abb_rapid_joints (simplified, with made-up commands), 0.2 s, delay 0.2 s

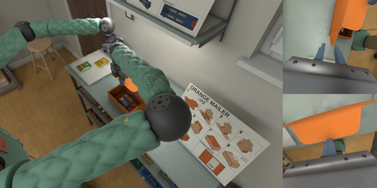R joints 114 27 -114 106 107 -72 73, 727 -10 211, 0 0 -100, -1 -100 0, 0. L joints 85 44 -79 96 101 -83 -38, 822 157 211, -5 -34 -94, -100 1 5, 30. Torso joints 692. Base. Camera 334 -595 948, 43 47 -77, 74 -68 0
T_ROB_R: MoveAbsJ [113.7,26.8,-114.3,106.1,106.9,-72.2,72.8], v10, fine, tool0;
T_ROB_R: g_MoveTo 0.0;
T_ROB_L: MoveAbsJ [85.0,44.0,-79.4,96.4,100.9,-83.3,-38.0], v10, fine, tool0;
T_ROB_L: g_MoveTo 30.1;
Set_torso [692.3];
Set_base [0.0,0.0,0.0];

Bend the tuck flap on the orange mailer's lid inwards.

T_ROB_R: MoveAbsJ [111.8,26.6,-115.6,107.1,104.5,-70.1,74.1], v100, fine, tool0;
T_ROB_L: MoveAbsJ [85.1,44.0,-79.3,96.5,100.9,-83.3,-38.0], v10, fine, tool0;
